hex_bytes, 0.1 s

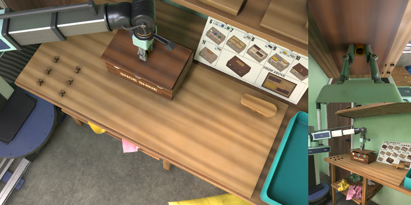R -52 1073 598, -1 100 0, -46 -1 -89, 28. Base. Camera 1236, -2 93 36, 100 2 0

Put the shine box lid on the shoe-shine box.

7FD7EF7FF800800800D83800800800
